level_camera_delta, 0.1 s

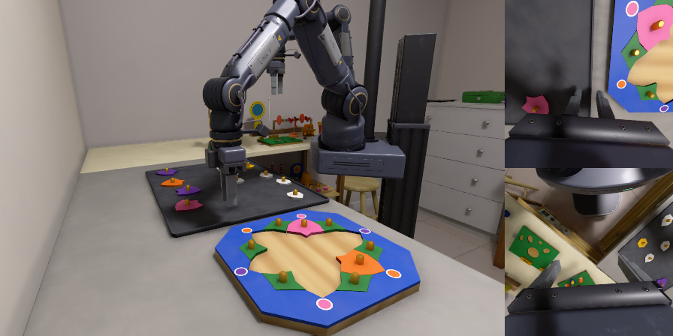R 108 23 1301, 0 100 0, -30 0 -95, 110. L -57 238 602, 0 100 0, 37 0 -93, 28. Base. Camera 304, -1 27 96, 100 2 0

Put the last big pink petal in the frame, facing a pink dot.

R500500500500500500500 L455500535500492500500 B500500500
